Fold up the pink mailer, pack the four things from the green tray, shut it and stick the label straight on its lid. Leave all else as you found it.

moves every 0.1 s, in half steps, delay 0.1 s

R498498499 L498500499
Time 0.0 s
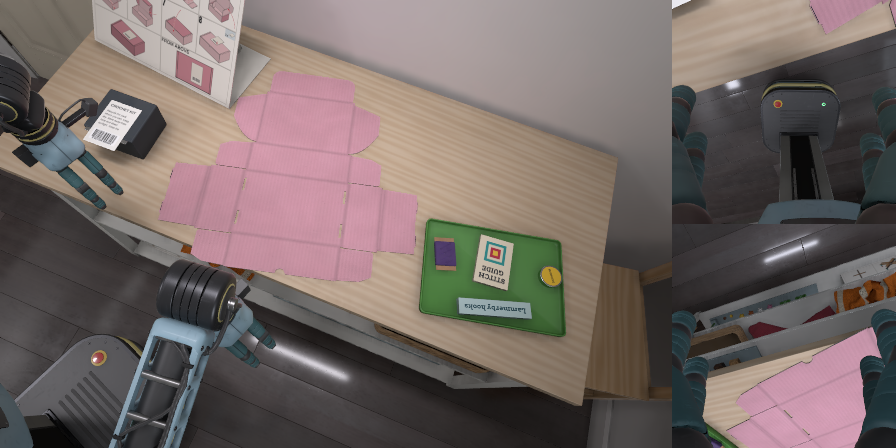C567 R471670279500600500423500564112t519434631i519566631m481566631r481434631e445635210 L399668345500600500577500436112t519566631i519434631m481434631r481566631e327630325

Lt500502499i500498499m500498499r500502499
Lt500510495i500490495m500490495r500510495
Lt500520489i500480489m500480489r500520489
L496498500t500524484i500475484m500475484r500525484
Lt500519486i500479485m500479485r500521485
Lt500511491
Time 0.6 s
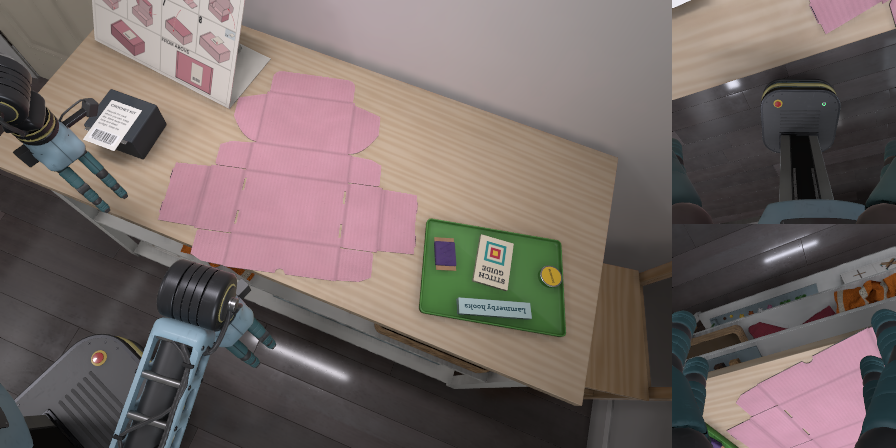C567 R471670279500600500423500564112t519434631i519566631m481566631r481434631e445635210 L399668345500600500577500436112t519587619i519414620m481414620r481586620e327630325

hold
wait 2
Rt500498499i500503499m500503499r500497499
Rt500490495i500511495m500511495r500489495
Rt500480489i500520489m500520489r500480489
Rt500475484i500525484m500525484r500475484
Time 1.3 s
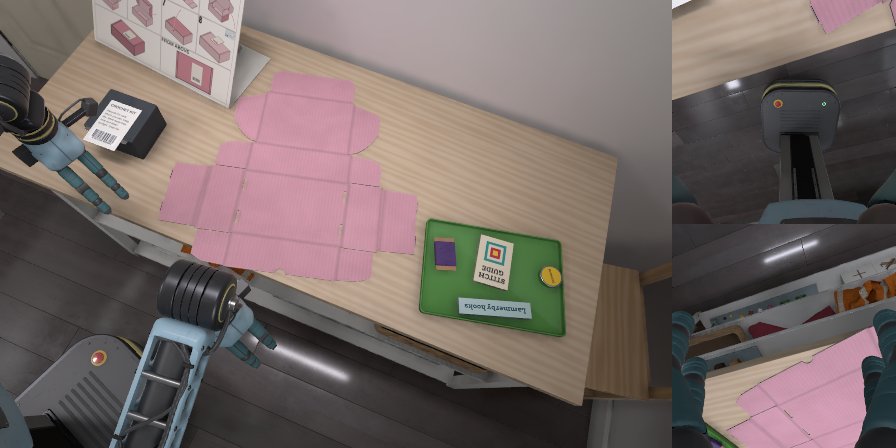C567 R471670279500600500423500564112t519432630i519568630m481568630r481432630e445635210 L399668345500600500577500436112t519595613i519406613m481406613r481594613e327630325

Rt500480486i500520485m500520485r500480485
hold
hold
hold
hold
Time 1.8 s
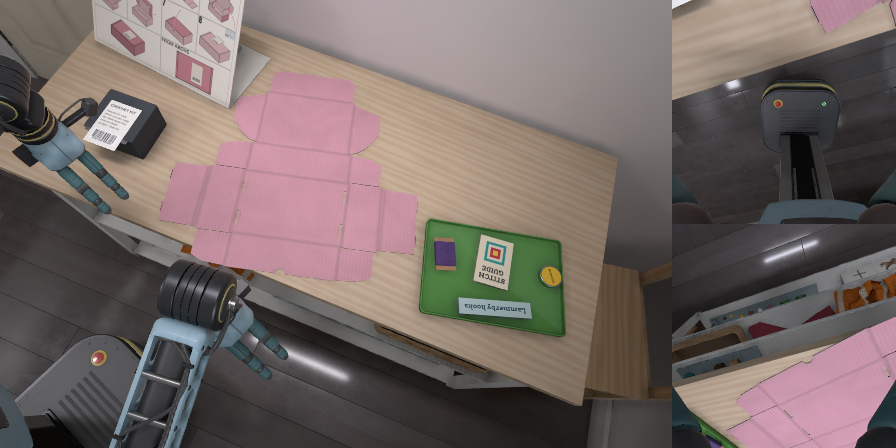C567 R471670279500600500423500564112t519405613i519594614m481594614r481406614e445635210 L399668345500600500577500436112t519595613i519406613m481406613r481594613e327630325

R496496500 L498496499
R496486500e501488503 L498488499e502490501
R496472498e501474503 L498474499e502474501
R498456499e501456503 L496458498e502458501
R498444499e500448504 L496444498e503450499
R498432499e498442508 L496430498e506446496
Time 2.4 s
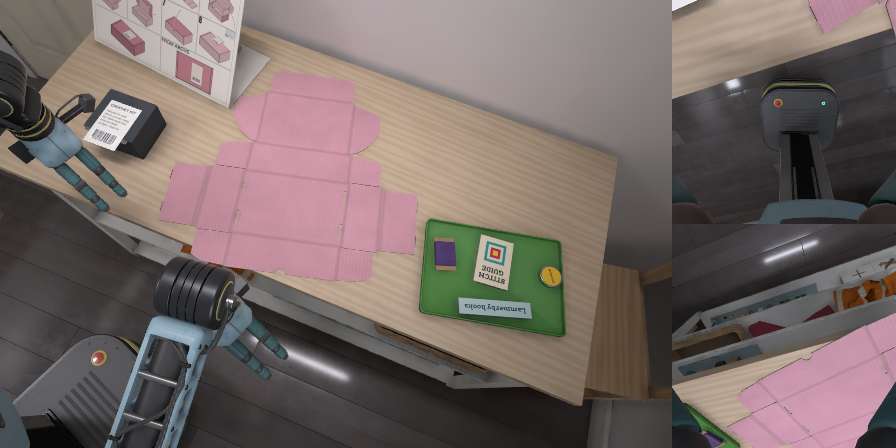C567 R471667279500600500423500564112t519405613i519594613m481594613r481406613e445632210 L400664345500600500577500436112t519595613i519406613m481406613r481594613e327626325

R497432501e499442506 L498432499e505446498
R496434500e499442506 L497434501e505444498
R496440498e500442504 L497440501e504446500
R496442498e500444504 L497442501e503446499
R498446499e501446503 L496446498e502446501
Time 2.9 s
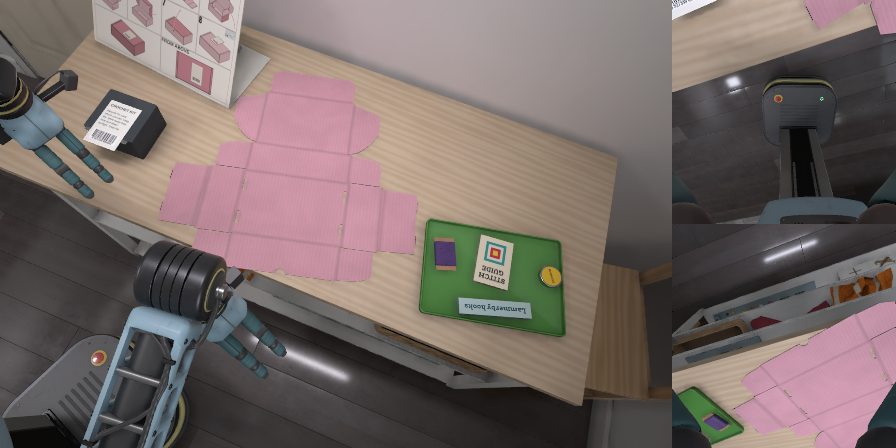C567 R471654279500600500423500564112t519405613i519594613m481594613r481406613e445620210 L399651345500600500577500436112t519595613i519406613m481406613r481594613e328615324

R498446499e501446503 L496446498e502446501
R498446499e501446503 L496446498e501446503
R496442498e501444503 L498444499e504446502
R496442500e500444504 L498444499e504446502
R496440500e500444504 L497442501e504446500
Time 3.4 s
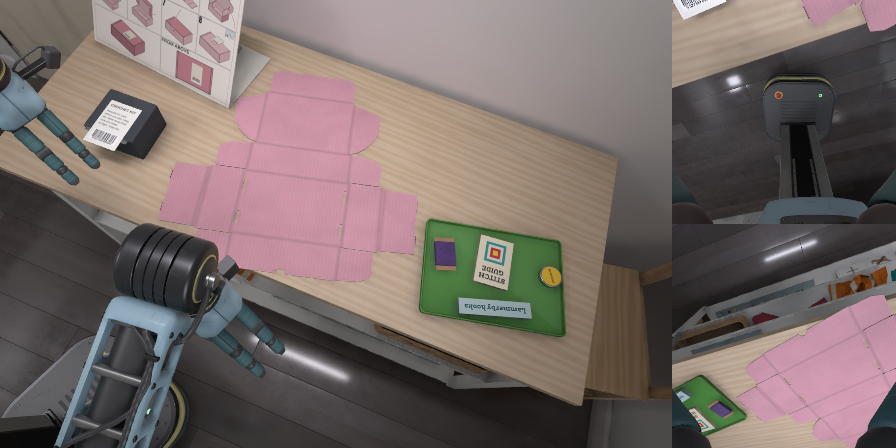C567 R471642279500600500423500564112t519405613i519594613m481594613r481406613e445609210 L399640345500600500577500436112t519595613i519406613m481406613r481594613e328603324

R497442501e500444504 L496444500e502446501
R498444499e501444503 L496444500e502446501
R498452499e502446501 L496452498e500446504
R496464498e503454499 L496464498e500454504
R496478498 L498478499
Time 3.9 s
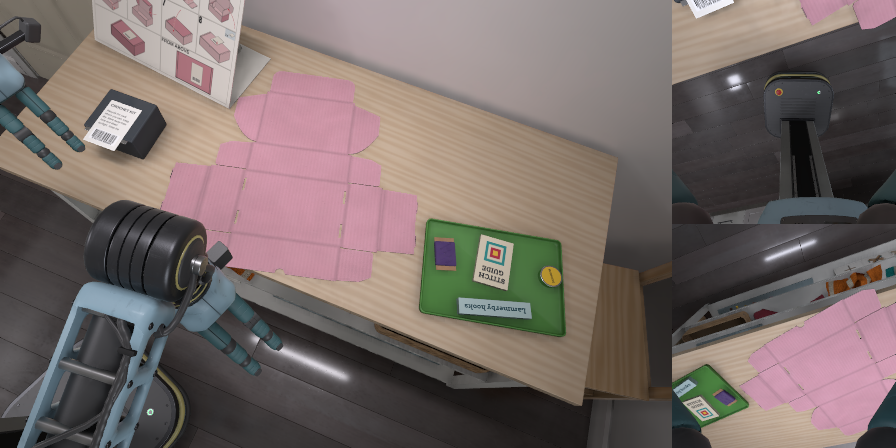C567 R471631279500600500423500564112t519405613i519594613m481594613r481406613e445597210 L399629345500600500577500436112t519595613i519406613m481406613r481594613e328592325

hold
hold
hold
hold
hold
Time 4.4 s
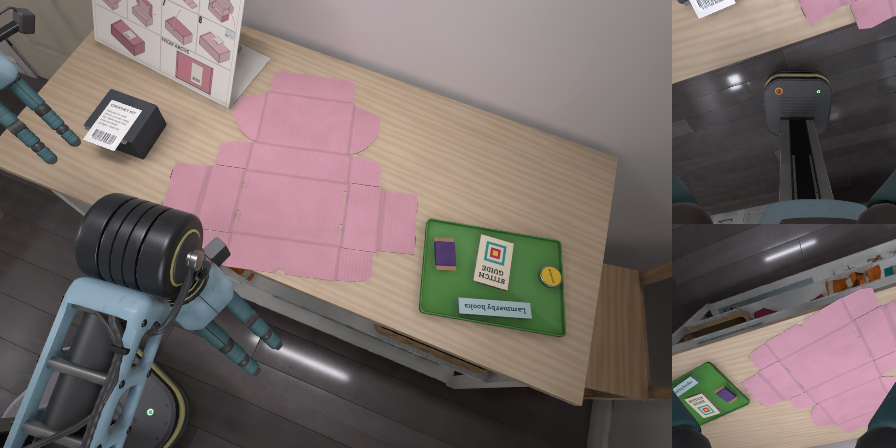C567 R471629279500600500423500564112t519405613i519594613m481594613r481406613e445594210 L400626345500600500577500436112t519595613i519406613m481406613r481594613e327588325

B502496502
B505490506
L498500499 B508481512
B512472517
B516464522
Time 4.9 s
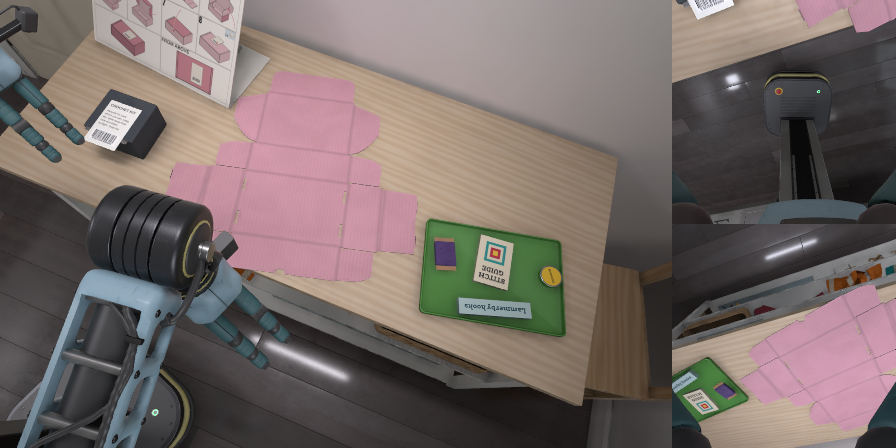C567 R475628281500600500422500563112t519405613i519594613m481594613r481406613e450594211 L402626345500600500578500437112t519595613i519406613m481406613r481594613e330588324

B520457527
B523451531
B526446534
B528442536
B529439539
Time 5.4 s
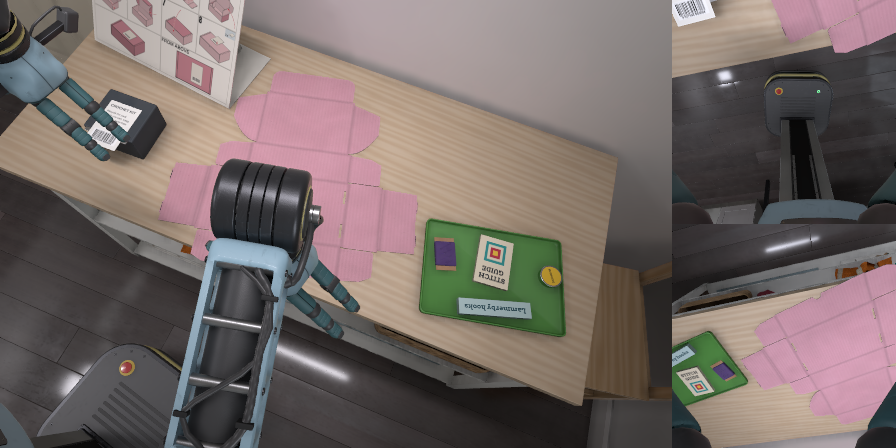C567 R496629289500600500416500554112t519405613i519594613m481594613r481406613e476594216 L416626345500600500584500446112t519595613i519406613m481406613r481594613e345588317

B530436540
B531434541
B532434541
B531435541
B530437540
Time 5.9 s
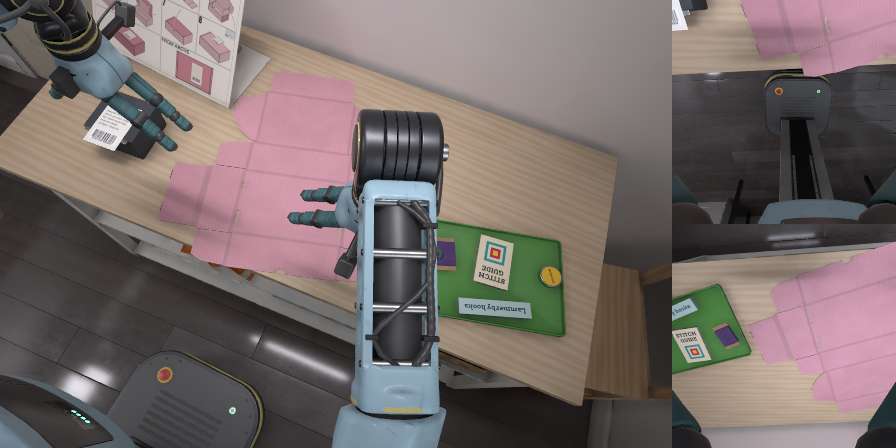C567 R523629303500600500409500541112t519405613i519594613m481594613r481406613e513594228 L436626347500600500591500459112t519595613i519406613m481406613r481594613e369588309

B528440538
L495498497 B527444535
B524449532
B521455528
B517462524
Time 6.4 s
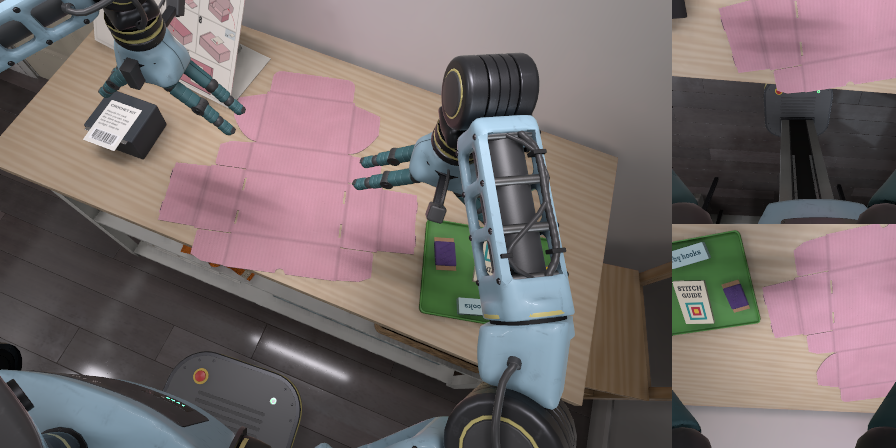C567 R544629320500600500404500529112t519405613i519594613m481594613r481406613e544594244 L452626352500600500596500471112t519595613i519406613m481406613r481594613e391588305

B514470519
B510478514
B506486509
B503493504
hold
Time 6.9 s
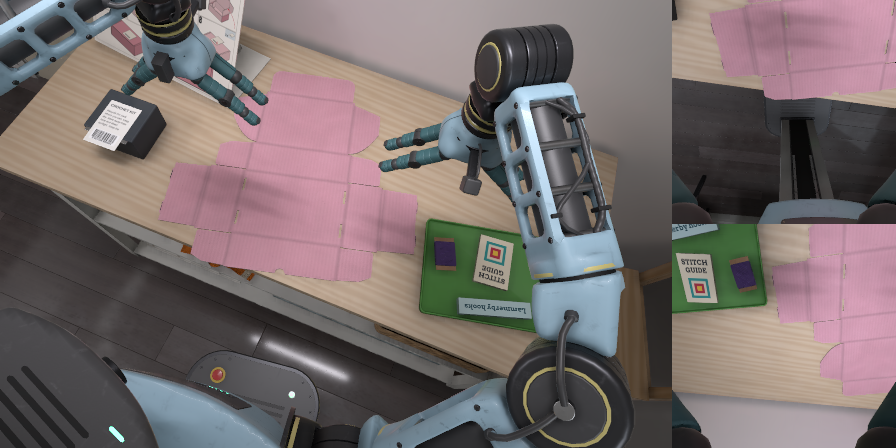C567 R552629327500600500403500524112t519405613i519594613m481594613r481406613e559594253 L459626354500600500597500476112t519595613i519406613m481406613r481594613e402588304

hold
hold
hold
hold
L501502498
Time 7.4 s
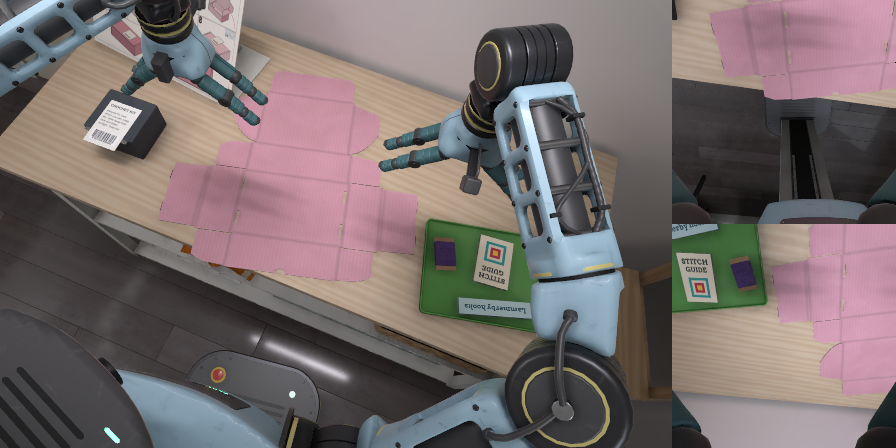C567 R552629327500600500403500524112t519405613i519594613m481594613r481406613e559594254 L459626354500600500597500476112t519595613i519406613m481406613r481594613e403588304

L509508491495500493500
L529522483488502480500
L556536470476502463500
L585546453462500447500e478534534
L610544435446496430500e472546542
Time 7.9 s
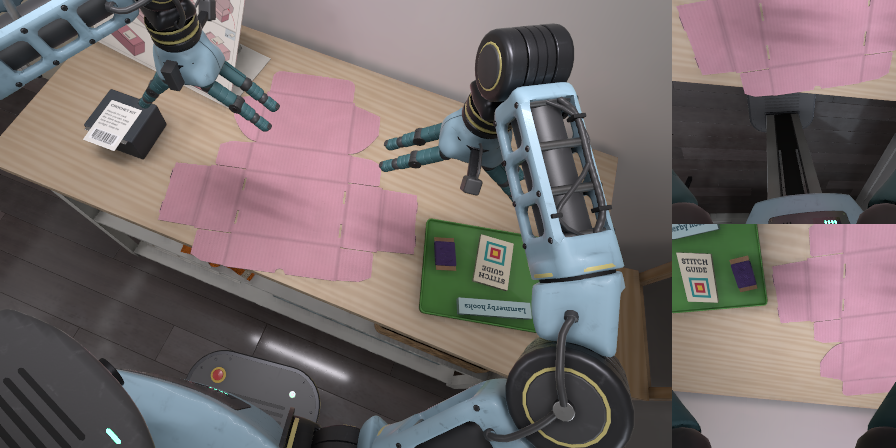C567 R552629327500600500403500524112t519405613i519594613m481594613r481406613e559594254 L465630351511599492596487476112t519595613i519406613m481406613r481595613e401590306

L627526419431486415500e461560550
L634494414414474404500e450574553
L627452423394458401500e440588555
L606412451373442401500e432602553
L575386498352428408500e423616546
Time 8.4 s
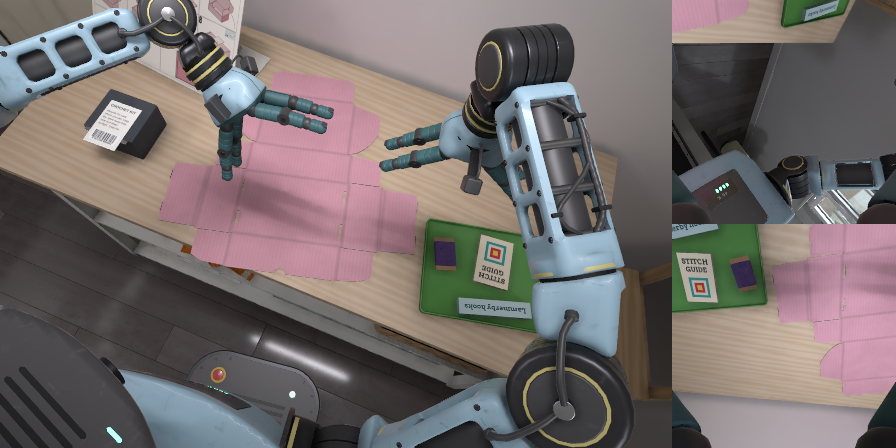C567 R552629327500600500403500524112t519405613i519594613m481594613r481406613e559594254 L492630335566559454571431513112t519595613i519405613m481405613r481595613e394601315

L534386556334418421500e415626535
L490414612315414441500e409630521
L452472651300416460500e403632504
L422548660289424482500e401630487
L404626635286438500500e400620471
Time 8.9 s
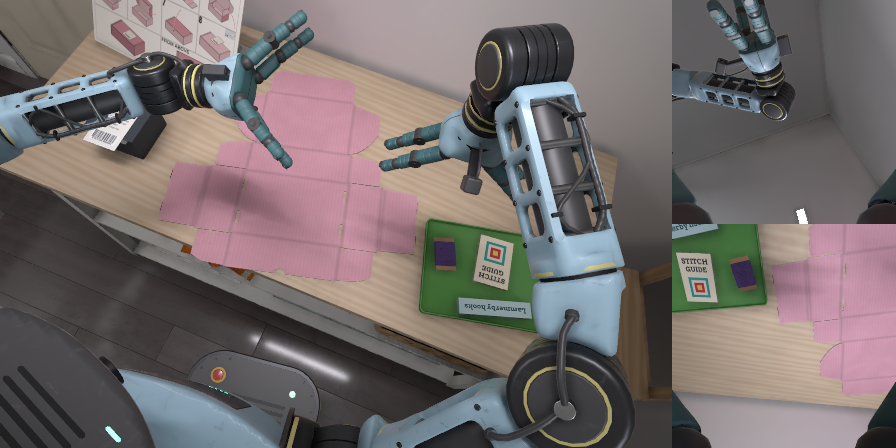C567 R552629327500600500403500524112t519405613i519594613m481594613r481406613e560594253 L497611351596475490508489599112t519595613i519405613m481405613r481595613e377624322

L387692588291452517500e397610452
L363724544323462529500e393602432
L339726507366470542500e390584412
L326708471404482552500e391560397
L330680433428498557500e404532394
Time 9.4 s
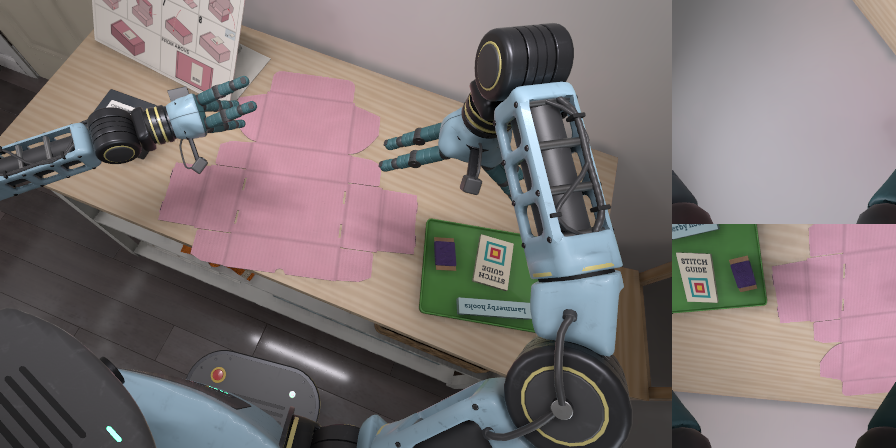C567 R552628327500600500403500524112t519405613i519594613m481594613r481406613e559594254 L471650368591513539471588538112t519595613i519405613m481405613r481595613e356646311

L344652402440514555500e414508395
L363622381449526550500e429488405
L384592371455532544500e446472421
L404564372461536536500e460464434
L423542382467536530500e470464449
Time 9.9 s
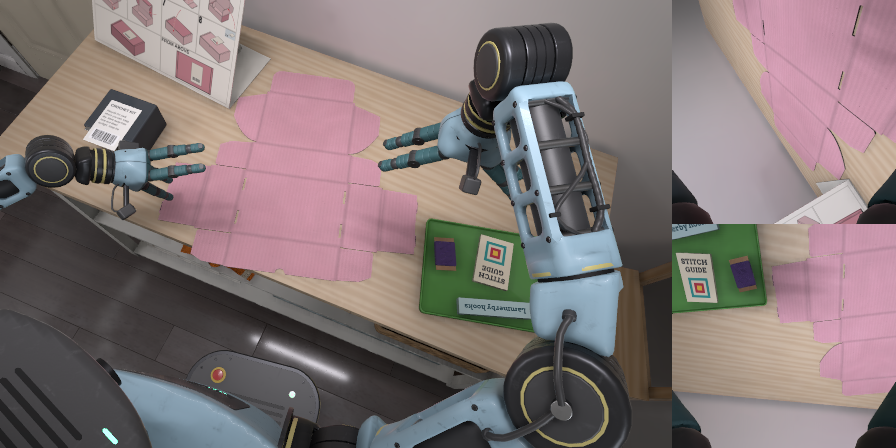C567 R551628327500600500403500524112t519405613i519594613m481594613r481406613e559594254 L441678348582555517443582509112t519595613i519405613m481405613r481595613e338648291

L442526398473532522500e481468463
L458516420480526517500
L473508448487518511500
L485504472
hold
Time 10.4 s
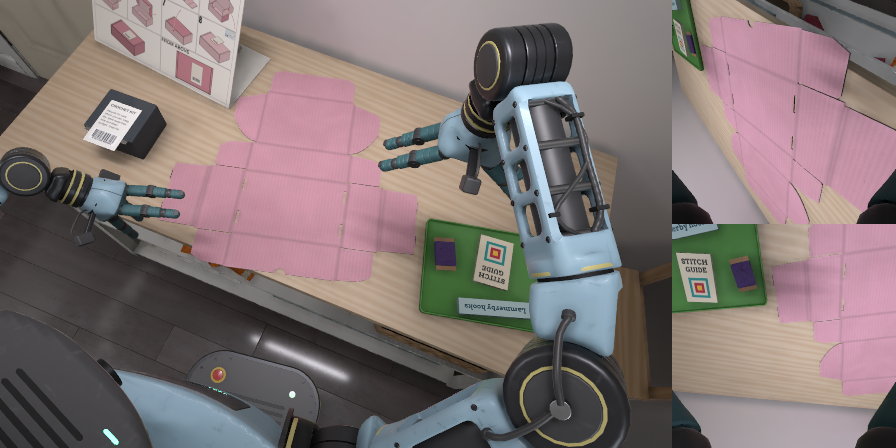C567 R552628327500600500403500524112t519405613i519594613m481594613r481406613e559594254 L431683330574567493434575507112t519595613i519405613m481405613r481595613e334641282

hold
L499498497500502500500
L501498498
hold
R496516494501498507500t500512508i500488507m500488507r500512507 Lt500488508i500512508m500512508r500488508
R493548487504498522500t500514509i500487508m500487508r500513508e545542483 Lt500486509i500514509m500514509r500486509
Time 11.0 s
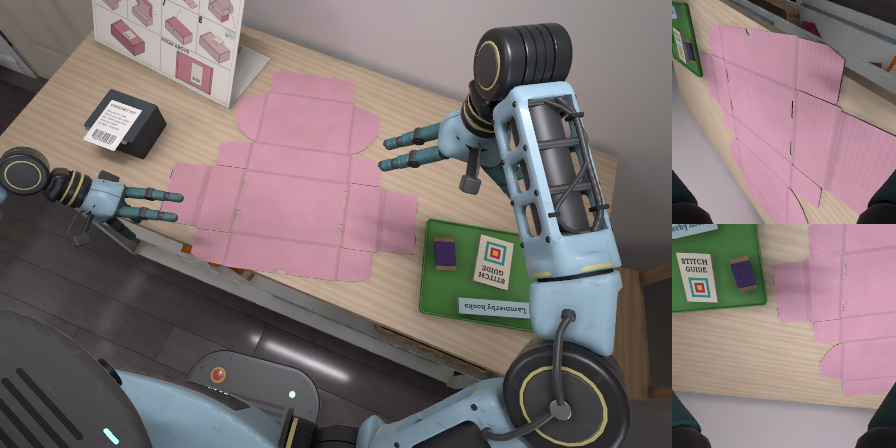C567 R551628327500600500403500524112t519405613i519594613m481594613r481406613e559594254 L430684329574567491433574508112t519595613i519405613m481405613r481595613e334641282

R489582478507496535500 Li500513508m500513508r500487508
R489604474508494545500t500511507i500489507m500489507r500511507e578590461 Lt500488508i500512508m500512508r500488508
R488612471509494548500t500511507i500488507m500488507r500512507e572596456 Lt500488508i500512508m500512508r500488508
R485612472508494549500t500513508i500489507m500489507r500511507 Lt500488508i500512508m500512508r500488508
R482612473508494549500t500513506i500487507m500487507r500513507 Lt500486506i500513507m500513507r500487507
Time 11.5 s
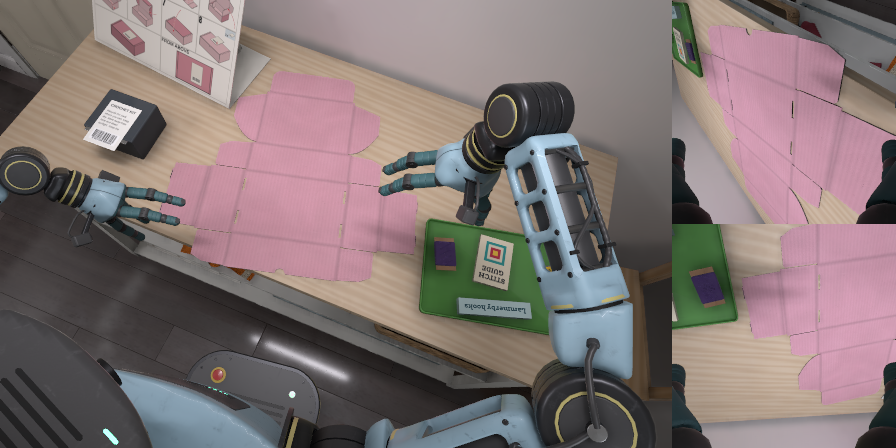C567 R549644324478598503405478520112t519424625i519578624m481578624r481422624e571606248 L431684329574567491433574508112t519576626i519423624m481423624r481577624e334641282

R481612472508494549500t500512504i500489505m500489505r500511505 Lt500486503i500513504m500513504r500487504
R482612473510494550500t500511501i500489503m500489503r500511503 L499498497t500488501i500513502m500513502r500487502
R483614471510494550500t500513500i500490501m500490501r500510501 L499498497t500488500i500512501m500512501r500489501
R483614471510494550500t500512500i500487501m500487501r500513501 Lt500489500i500512500m500512500r500488500
R482614473508494549500t500512500i500488500m500488500r500512500 Lt500488500i500512500m500512500r500488500
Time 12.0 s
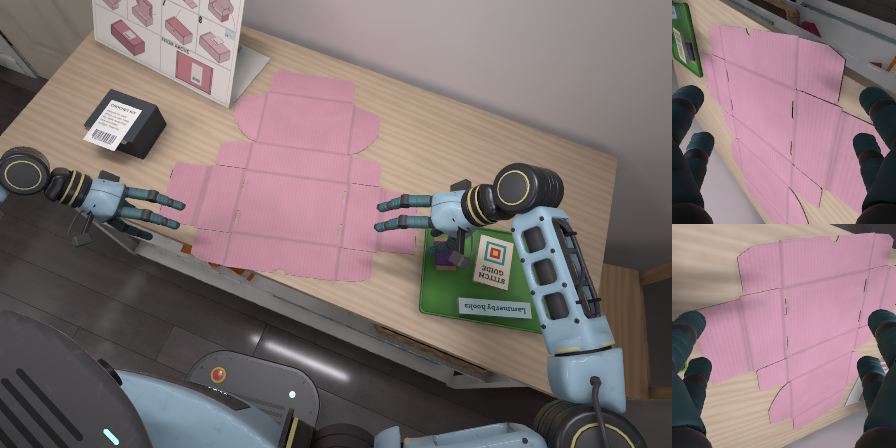C567 R545667319446584507417445514103t519443631i519562631m481562631r481438631e579624239 L431683329574567491433574508099t519556631i519441631m481441631r481559631e334641282

R485596477509494540500t500512500i500488500m500488500r500512500 L499500497501500498500t500488500i500512500m500512500r500488500
R492562485505498525500t500512500i500489500m500489500r500511500 Lt500489500i500512500m500512500r500488500
Rt500512500i500488500m500488500r500512500 Lt500489500i500512500m500512500r500488500
R498508495t500512500i500488500m500488500r500512500 Lt500488500i500512500m500512500r500488500
Rt500512500i500488500m500488500r500512500 Lt500488500i500512500m500512500r500488500
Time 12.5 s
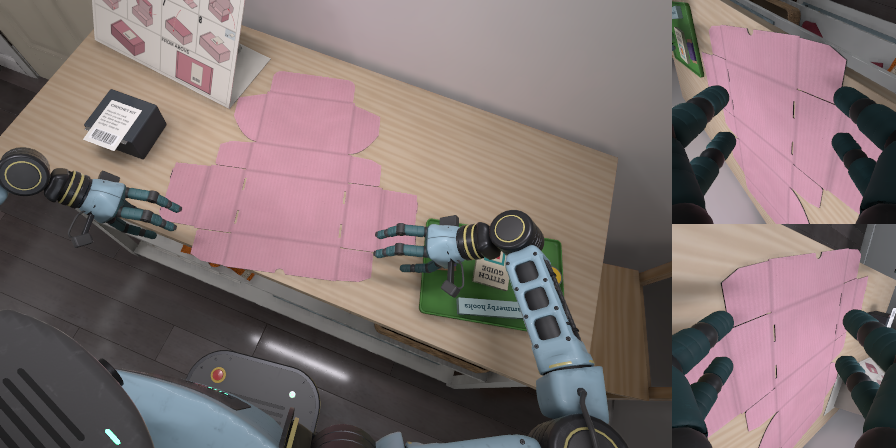C567 R542683316426567509433426508068t519461631i519545631m481545631r481455631e581633235 L431683329574567491434575508065t519539631i519458631m481458631r481543631e334640282

R498500499500500500500t500512500i500488500m500488500r500512500 Lt500488500i500512500m500512500r500488500
Rt500505500i500488500m500488500r500512500 Lt500495500i500512500m500512500r500488500
Rt500505500i500488500m500488500r500512500 Lt500494500i500510500m500510500r500489500
Rt500504499i500494499m500494499r500506499 Lt500492498i500511498m500511498r500489498
Rt500516495i500480494m500480494r500520494 Lt500497500i500504500m500504500r500496500
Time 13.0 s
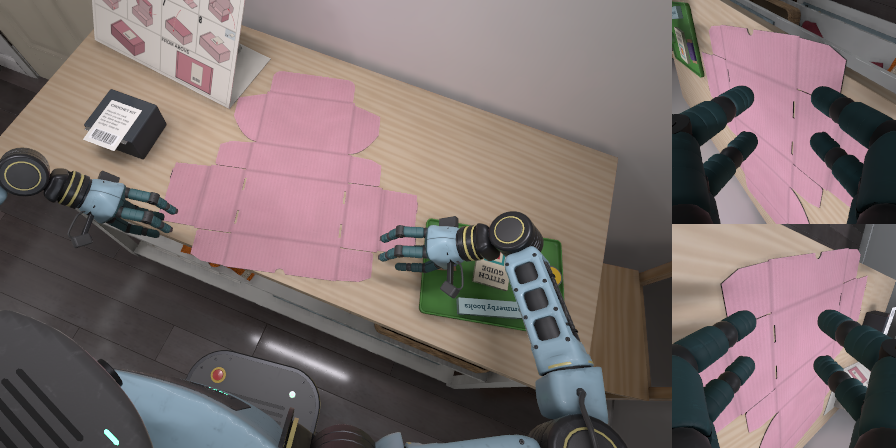C567 R542684316426567509434426508038t519474631i519528631m481528631r481472631e581633235 L431684329574567491434575508035t519525631i519474631m481474631r481526631e334640282

R499498497t500503499i500494499m500494499r500506499 L497498496t500491497i500513496m500513496r500487496
R497498496t500511496i500480493m500480493r500520493 Lt500502501i500499501m500499501r500501501
Rt500493503i500505503m500505503r500495503
hold
R499498497
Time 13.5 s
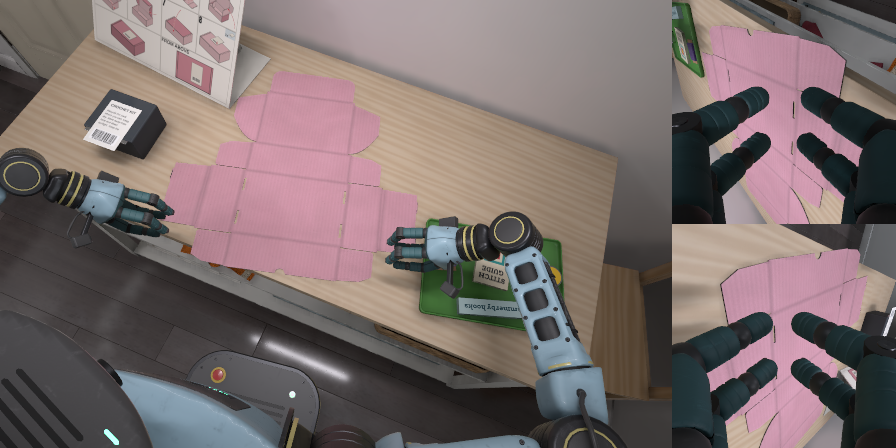C567 R542684315426567509434426508010t519486628i519512627m481512627r481488627e581633235 L430683329574567491434575508023t519520631i519481630m481481630r481519631e334640281

hold
Rr500497500
R498504499i500501500m500501500 L501502498
R492536503 L511536501
R482578509e501522525 L524578506
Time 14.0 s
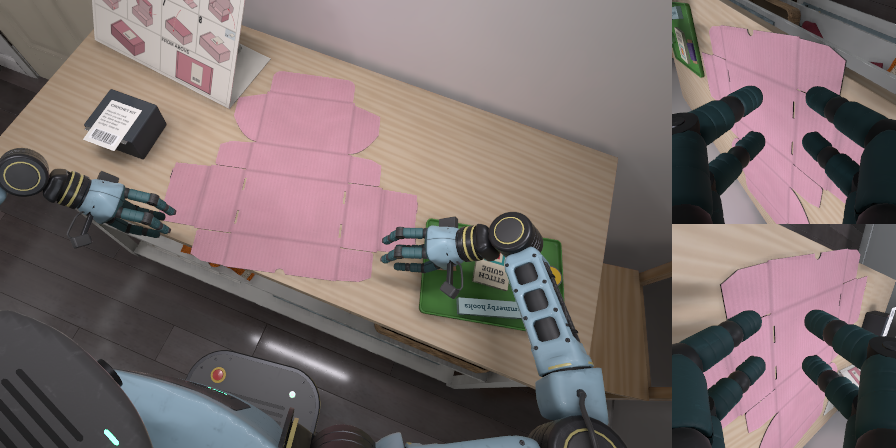C567 R541684315426567509434426508028t519478631i519521631m481521631r481478631e581633235 L430684329574567491434575508027t519522631i519478631m481478631r481522631e334640281

R470614510 L536614505
R467630508 L538628501
R471608503 L530608495e524572519
R480574499 L519576494e517550511
R490538497 L507540495
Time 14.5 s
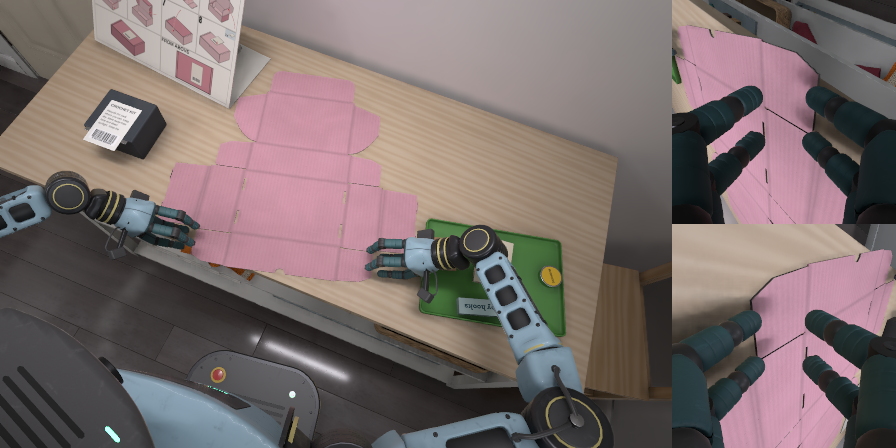C567 R536705317426567509434425508028t519478631i519522631m481522631r481478631e580638241 L437705329574566491434575508027t519522631i519478631m481478631r481522631e337652287

L502516496
Lr500502500
hold
Rt500496501 Lr500505501
Rt500495501r500495502 Lr500506502
R496500498t500494501 L503498499r500507502
R492496498r500494503 L505492498r500508502
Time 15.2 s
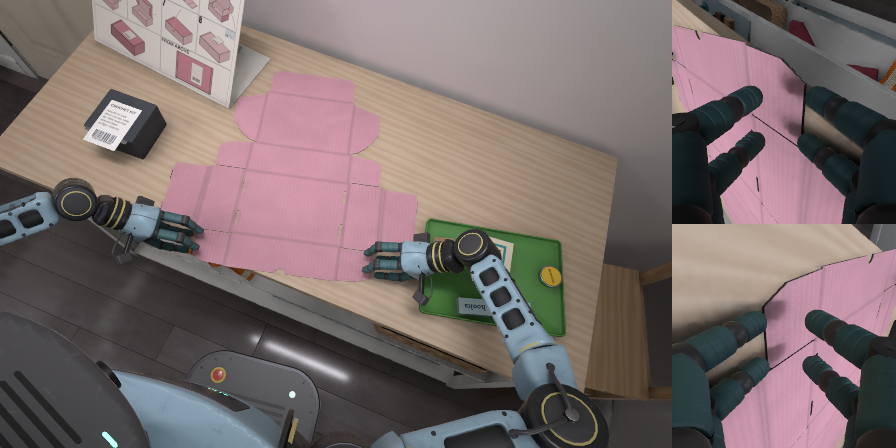C567 R536708317427567509433426508024t518481630i519522631m481522631r481481630e580639242 L437708329574567492434575509027t519522631i519478631m481478631r481518630e338655287

R489492499t500493502r500493502 L508490497r500509502
R487494500 L510492498
R486496502t500495501 L513496497r500507501
R484500501r500496501 L513498497
R487498500 L513496497
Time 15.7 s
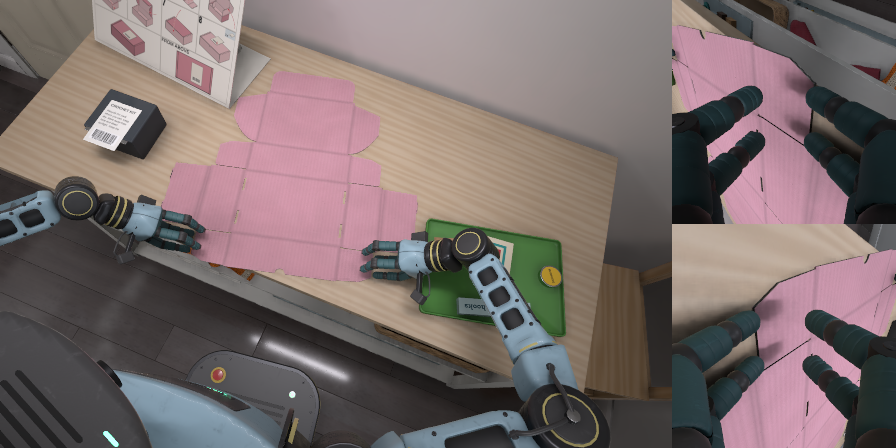C567 R534707317427567509433426508029t518477631i519522631m481522631r481477632e580639242 L439707329574567492434574509027t519522631i519478631m481478631r481523631e339655288

R489494499t500498501 L508492497r500504501
R491488500 L508486497r500503501
R492480498t500500501r500499500 L506480496r500501501
R489472499t500502500r500502500 L508470497t500496499r500497500
R487462498t501504499r500504499 L511464497r500495499
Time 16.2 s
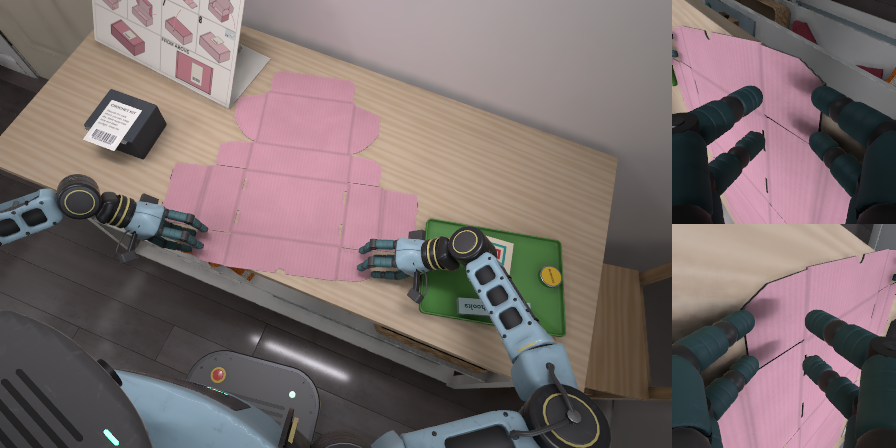C567 R533705318427568509433426509033t518472632i519522631m481522631r481473632e580639242 L440705329574567491433574508031t519526632i519478631m481478631r481527632e339656289

R480456499t500506498i500495499m500495499r500507498 L516458495t500494499r500495499
R475454501t500510497i500490497m500490497r500513496 L523456494t500494499r500494499
R466456501i500492497m500492497 L530456493t500493499r500494499
R460460504t500509498i500493497m500493497r500512497 L537460494499500497500r500494499
R455466504t500506499i500496498m500496498r500510498 L544466493t500495499r500495499
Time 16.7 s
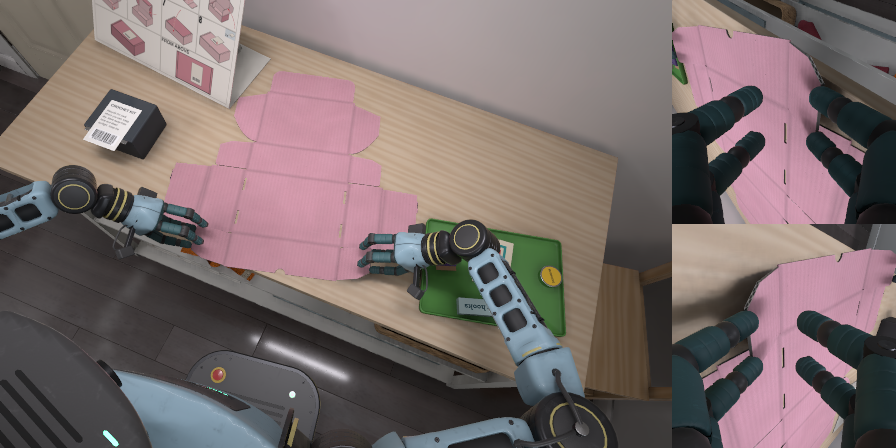C567 R531697318427568509432427508021t519478630i519515629m481515629r481478630e581637240 L442697329573568491433574509029t519523631i519478631m481478631r481524631e339655290

R453472505t500504500i500496499m500496499r500508499 L547470492
R453476505t500500501i500500501m500500501r500502500 L549476492
R453478505t500496502i500504501m500504501r500498501 L549480492t500502501r500502501
R458482503t500490503i500511503m500511503r500490503 L544484493t500504502r500504502
Rt500488504r500490503 L530492495t500505502r500505502
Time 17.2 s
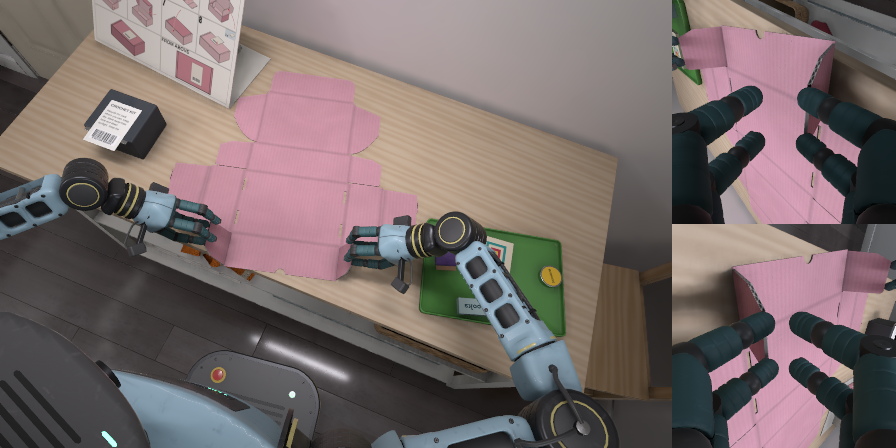C567 R522691319427567509433426508009t519486628i519512629m481512629r481488628e580636242 L451691328574567491433574508022t519516629i519478631m481478631r481517629e344659295

R495496497t500488503 L504498497t500506502r500506502
R525504495t500489503r500493502 L472504502t500507501r500506502
R547506492t500489502r500493501 L451506504t500507501r500507502
R555508490t500489502 L444506505t500507501r500507502
R551514488503502504500t500491502r500496501 L447512502502498496500t500505501
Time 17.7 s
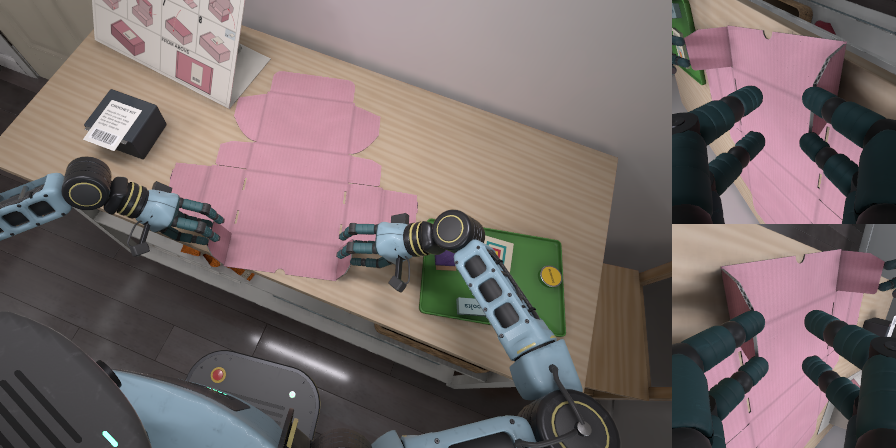C567 R522690319427567509433426508027t519479631i519521631m481521631r481479631e580636241 L451690328574567491434574508026t519521631i519478631m481478631r481521631e344658295

R547524483508508506500t500499500r500500501 L448524496505494491500t500501500r500501500
R543538477512512508500t500506499r500502500 L452538489509488487500t500498500r500498499
R543548473514516512500 L452548484510486485500
R537544476512514511500t500505499 L458544485509486487500
R526530484510510507500 L471530492506490492500t500499500
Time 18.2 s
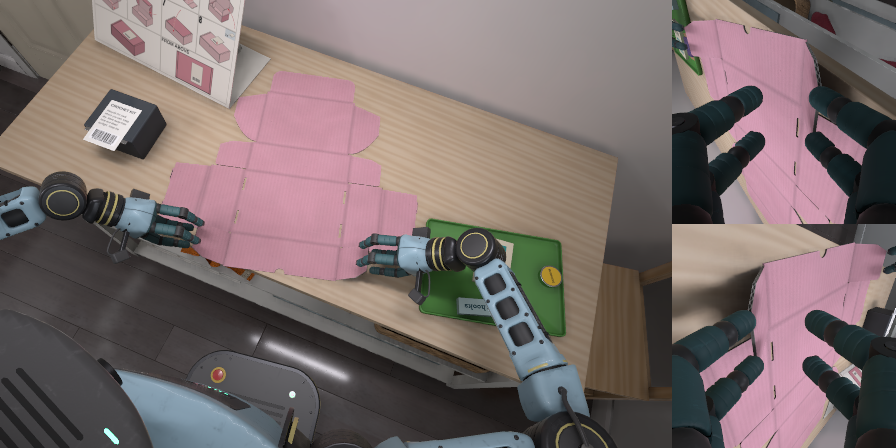C567 R532695316424563516437422508030t519475631i519521631m481521631r481477631e581639234 L441695327578562497438578508029t519523631i519478631m481478631r481523631e336649285

Lr500499500
Rt500501500
hold
hold
R487506498507508499500 L509508496507492499500
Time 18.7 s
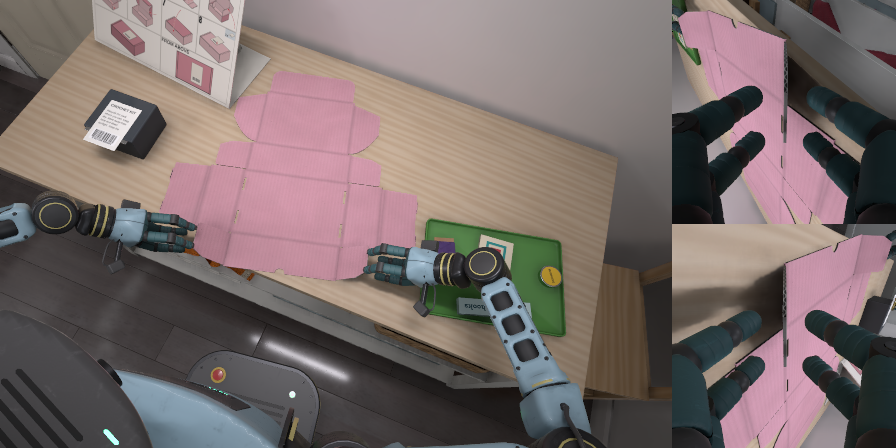C567 R535699314423560522440420507028t519478631i519521631m481522631r481478631e581640230 L437699326580559502441580507028t519523631i519478631m481478631r481522631e334644282

R476514499513516497500 L519518494513484497500
R464524500513518497500 L531524491513484496500
R459528501 L539526491508490497500
R455526504503504490500 L543524491504496509500
R455520504498500481500 L544520493502500521500
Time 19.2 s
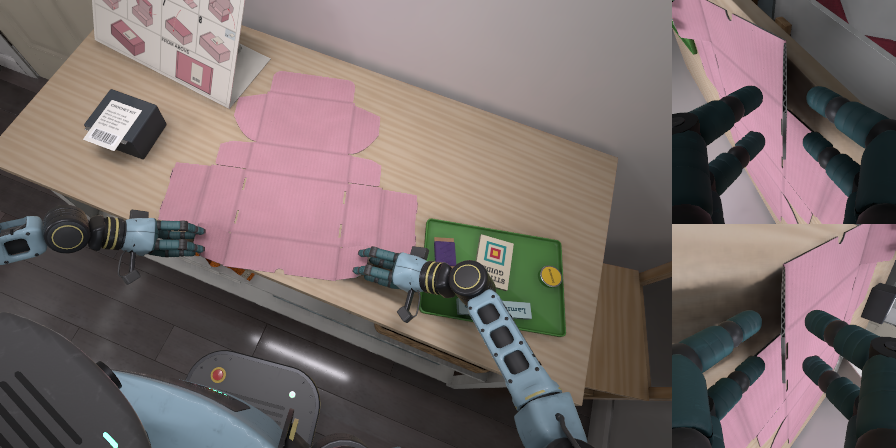C567 R530703315426559532440420508028t519478631i519521631m481522631r481478631e581641227 L442703325581558512441580508028t519523631i519478631m481478631r481522631e334647282

R458514503497500471500 L540512496504500531500
R465506502496500469500e502486523 L533506497506498532500
R477502502497500476500e502488519 L521502499505498525500
Re502490514
L503500499
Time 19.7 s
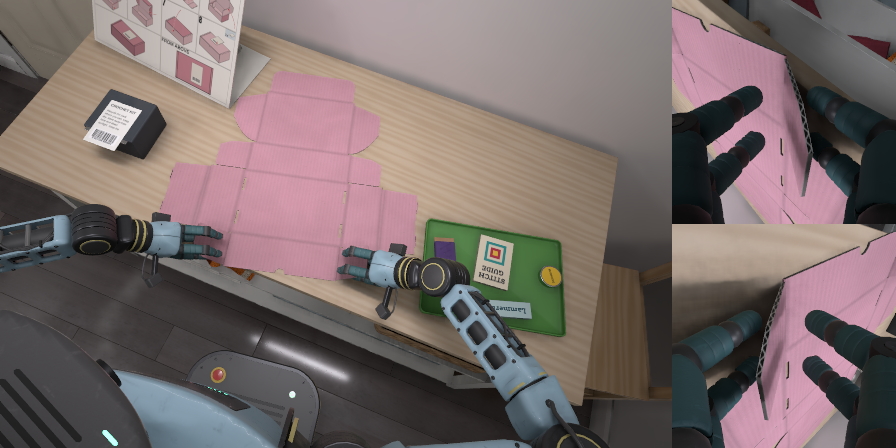C567 R523706316437572530427432509028t519478631i519522631m481522631r481478631e581640231 L449706325569571514427568509028t519522631i519478631m481478631r481522631e340659288

R498498499501500498500
hold
hold
hold
Rt500505500i500496500m500496500r500505500 Lt500494500i500506500m500506500r500495500
hold
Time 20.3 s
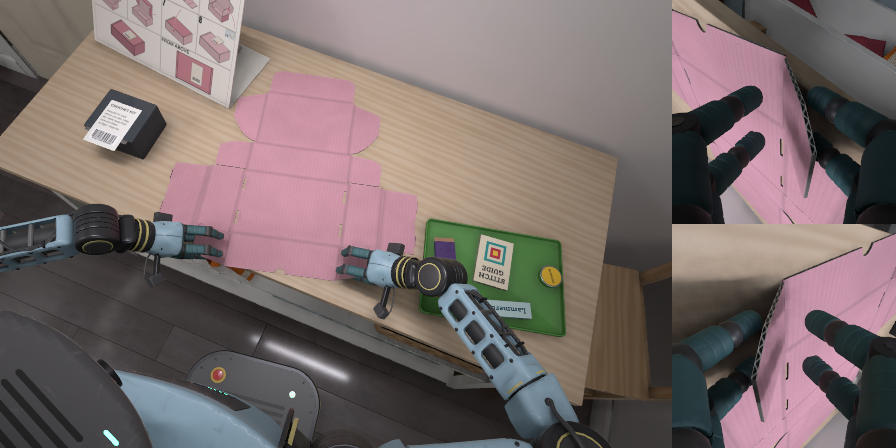C567 R523706316438572530426433509027t519478631i519522631m481522631r481478631e581639232 L449706325568572514427567510028t519522631i519478631m481478631r481522631e341660289

Rt500505500i500496500m500496500r500505500 Lt500494500i500506500m500506500r500495500
Rt500505500i500496500m500496500r500505500 Lt500494500i500506500m500506500r500495500
Rt500505500i500496500m500496500r500505500 Lt500494500i500506500m500506500r500495500
Rt500505500i500496500m500496500r500506500 Lt500494500i500506500m500506500r500495500
Rt500505500i500496500m500496500r500506500 Li500506500m500506500r500495500
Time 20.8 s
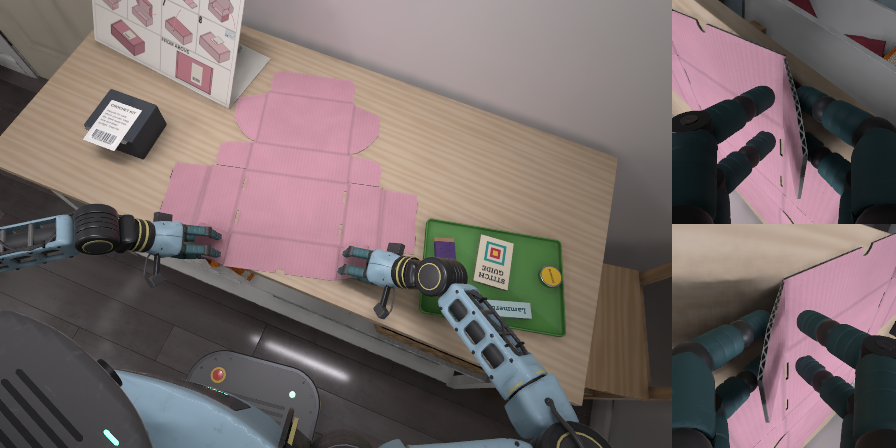C567 R523706316438572530426433509014t519486631i519516631m481516631r481485631e581639232 L449706325568572514427567510010t519513632i519487631m481487631r481515631e341660289

R499500497t500505500i500496500m500496500r500506500 Lt500500499i500506500m500506500r500495500
Rt500505500i500496500m500496500r500506500 Li500506500m500506500r500495500
Rt500505500i500496500m500496500r500506500 Lr500495500
Rt500505500i500496500m500496500r500506500 Lt500498499i500503498m500503498r500497498
Ri500496500m500496500 Lt500493498i500509495m500508495r500491495
